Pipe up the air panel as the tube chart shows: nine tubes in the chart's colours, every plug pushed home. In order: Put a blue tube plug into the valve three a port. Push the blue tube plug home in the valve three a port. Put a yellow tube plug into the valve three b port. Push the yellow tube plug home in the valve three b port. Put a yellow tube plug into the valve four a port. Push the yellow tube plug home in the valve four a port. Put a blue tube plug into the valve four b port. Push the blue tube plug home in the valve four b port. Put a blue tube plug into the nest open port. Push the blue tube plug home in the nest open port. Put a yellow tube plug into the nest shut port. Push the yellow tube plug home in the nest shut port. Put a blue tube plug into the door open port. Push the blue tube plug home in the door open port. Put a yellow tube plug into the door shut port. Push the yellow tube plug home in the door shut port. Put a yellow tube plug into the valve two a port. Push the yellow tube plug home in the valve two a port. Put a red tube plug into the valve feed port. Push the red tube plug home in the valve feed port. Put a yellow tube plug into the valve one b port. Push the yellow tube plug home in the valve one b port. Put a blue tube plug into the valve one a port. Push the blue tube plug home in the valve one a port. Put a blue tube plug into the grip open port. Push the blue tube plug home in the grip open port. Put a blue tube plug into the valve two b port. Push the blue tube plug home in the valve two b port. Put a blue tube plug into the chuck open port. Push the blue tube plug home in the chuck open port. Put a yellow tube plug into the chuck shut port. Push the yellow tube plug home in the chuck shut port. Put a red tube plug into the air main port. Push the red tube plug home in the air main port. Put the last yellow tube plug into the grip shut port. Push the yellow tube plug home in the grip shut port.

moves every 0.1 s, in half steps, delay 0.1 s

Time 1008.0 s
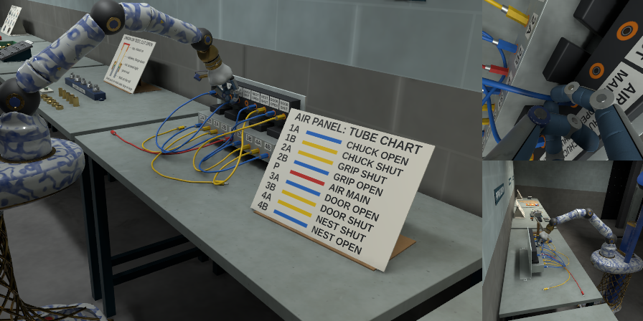C522 R495606673541586530570449550022t500528601i508489638m490490640e409534605

hold
hold
R500506500
R491506493
R486508490
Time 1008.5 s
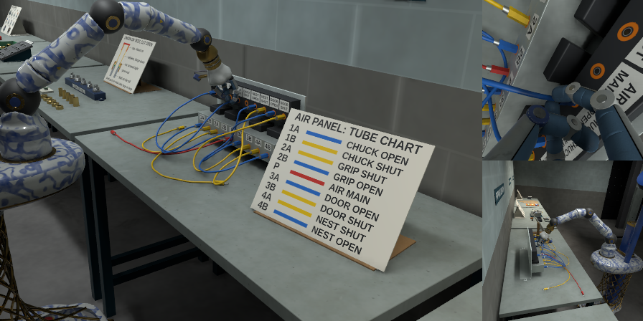C522 R494607672542586530570448550019t500528601i508492640m490493641e408533604

R489508491
R494506494
R497504497
hold
